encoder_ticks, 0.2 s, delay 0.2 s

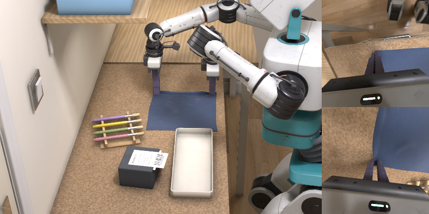R joints 98 13 -112 54 -71 79 -157, 598 -123 17, 0 0 -100, -27 96 0, 13. L joints 113 -15 -117 83 117 -51 102, 381 -181 19, 6 -21 -98, -27 94 -22, 2. Torso joints 266. Base. Camera -98 1606 1133, 31 -78 -54, -94 -34 -4
3167,2193,775,2666,1237,2947,258,13,3336,1876,718,2988,3376,1473,3213,2,266,0,0,2048

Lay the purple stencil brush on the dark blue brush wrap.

3200,2197,786,2663,1252,2985,265,28,3375,1902,743,2997,3410,1444,3194,30,266,0,0,2048
